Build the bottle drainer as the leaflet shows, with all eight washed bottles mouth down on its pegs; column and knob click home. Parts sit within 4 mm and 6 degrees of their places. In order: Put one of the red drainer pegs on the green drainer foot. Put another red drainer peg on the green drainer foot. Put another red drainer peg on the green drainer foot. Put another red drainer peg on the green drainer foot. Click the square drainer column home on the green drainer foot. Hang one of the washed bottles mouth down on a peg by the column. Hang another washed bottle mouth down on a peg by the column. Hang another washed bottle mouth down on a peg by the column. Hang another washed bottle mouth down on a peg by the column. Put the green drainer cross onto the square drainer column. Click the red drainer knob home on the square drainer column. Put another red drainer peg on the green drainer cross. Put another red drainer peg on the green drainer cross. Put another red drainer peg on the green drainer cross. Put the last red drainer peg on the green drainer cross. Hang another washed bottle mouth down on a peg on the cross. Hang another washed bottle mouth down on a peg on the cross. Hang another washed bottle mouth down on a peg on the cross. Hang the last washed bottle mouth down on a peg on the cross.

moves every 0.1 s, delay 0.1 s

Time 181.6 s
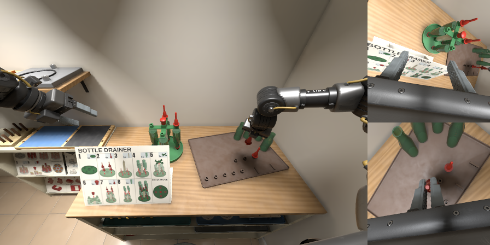C540 R586617368524586544587500451009e620535314 L411575338530582549590459513076e352524256 E491540

R464452506500485500500e484462497
R460456506500486500500e480463498
R456458507500485500500e476465499
R453461507500485500500e474471501
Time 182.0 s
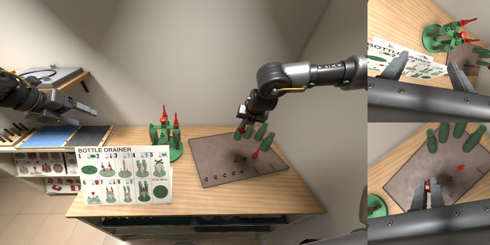C540 R569599370515586548596500471009e611519314 L411575338530582549590459513076e352524256 E491540

R451465507500486500500
R449468507500486500500
R447472508500485500500
R445475508500485500500
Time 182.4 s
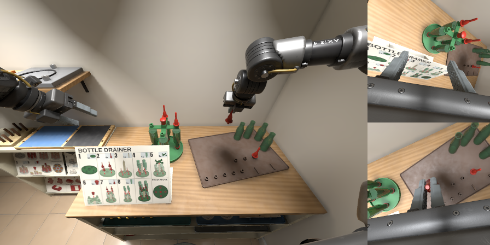C540 R551588373506586550599500489009e600511315 L411575338530582549590459513076e352524256 E491540

R444478508500485500500e465486506
R442481508500485500500e463488506
R442484508500486500500e463491506
R440487508500486501500e462495507
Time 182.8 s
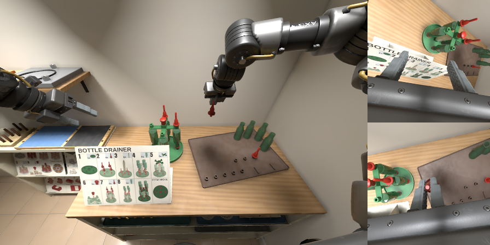C540 R527580376496587550600499510009e584506318 L411575338530582549590459513076e353524256 E491540

R440489508500485501500
R440493508500485500500
R439496508501485500500
R439500507501486501500
